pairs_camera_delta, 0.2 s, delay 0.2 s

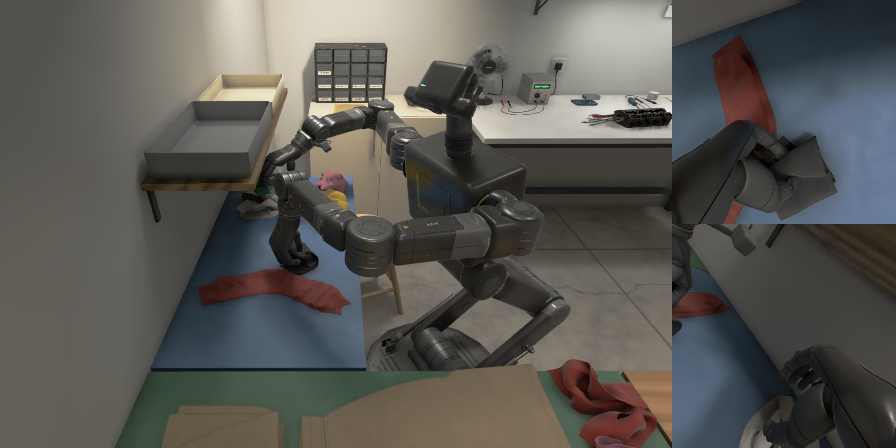R -191 -120 1319, -28 89 36, -77 0 -63, 54, tips 15 12 125, 21 81 125, 4 81 125, -12 82 122, -28 83 109. L -112 80 1159, 42 58 70, 73 -67 12, 11, tips 16 -36 123, 20 -63 125, 4 -62 124, -13 -60 122, -27 -61 109. Base. Camera 1538, 0 -84 -55

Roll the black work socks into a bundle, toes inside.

R: position x=+0 y=+0 z=+0 grip=-1 thumb thumb_x=+0 thumb_y=+0 thumb_z=+0 index index_x=+0 index_y=+0 index_z=+0 middle middle_x=+0 middle_y=+0 middle_z=+0 little little_x=+0 little_y=+0 little_z=+0 | L: position x=-6 y=+0 z=-4 rotation rx=-7.5 ry=-6.2 rz=+9.5 grip=+5 thumb thumb_x=+0 thumb_y=+6 thumb_z=+1 index index_x=+1 index_y=-2 index_z=+0 middle middle_x=+0 middle_y=-3 middle_z=+1 ring ring_x=+0 ring_y=-6 ring_z=-1 little little_x=+0 little_y=-6 little_z=+0 | base forward=+0 left=+0 turn_left=+0.0
